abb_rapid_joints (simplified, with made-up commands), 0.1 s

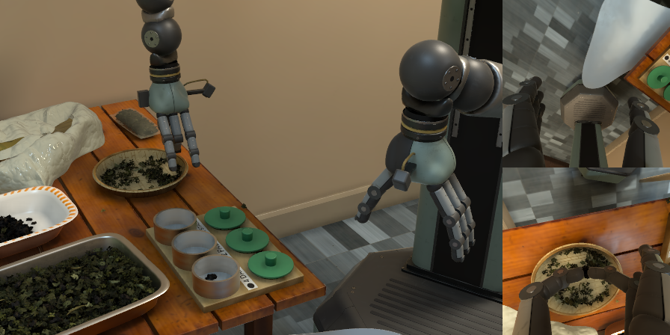R joints 19 91 -70 104 -34 -4 44, 290 -512 57, 8 11 -99, 59 80 14, 5, tips 0 -13 129, 23 84 143, 0 10 130, -23 82 143. L joints 11 -4 -24 104 2 -115 113, 474 58 163, 0 0 -100, 0 -100 0, 126, tips 0 76 145, 23 -74 147, 0 -74 147, -23 -74 147. Torso joints 640. Base. Camera 1357 343 724, -75 -47 -46, -53 85 0
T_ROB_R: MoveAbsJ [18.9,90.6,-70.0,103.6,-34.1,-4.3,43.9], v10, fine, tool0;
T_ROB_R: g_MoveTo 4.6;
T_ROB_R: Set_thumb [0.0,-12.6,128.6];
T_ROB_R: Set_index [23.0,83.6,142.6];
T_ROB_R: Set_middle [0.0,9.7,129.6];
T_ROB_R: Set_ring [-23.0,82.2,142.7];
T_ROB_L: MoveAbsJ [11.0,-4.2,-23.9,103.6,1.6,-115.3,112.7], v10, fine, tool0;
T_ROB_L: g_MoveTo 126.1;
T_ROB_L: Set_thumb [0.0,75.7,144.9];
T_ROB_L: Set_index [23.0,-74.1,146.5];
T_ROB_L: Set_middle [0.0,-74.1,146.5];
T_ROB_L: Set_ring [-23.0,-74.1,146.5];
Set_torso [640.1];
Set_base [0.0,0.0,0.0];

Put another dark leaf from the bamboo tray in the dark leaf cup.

T_ROB_R: MoveAbsJ [19.6,89.9,-69.3,103.9,-35.5,-5.1,44.6], v30, fine, tool0;
T_ROB_R: g_MoveTo 0.0;
T_ROB_R: Set_thumb [0.0,-10.3,127.0];
T_ROB_R: Set_index [23.0,83.3,143.0];
T_ROB_R: Set_middle [0.0,6.2,127.6];
T_ROB_R: Set_ring [-23.0,82.3,142.6];
Set_base [0.1,0.0,0.0];
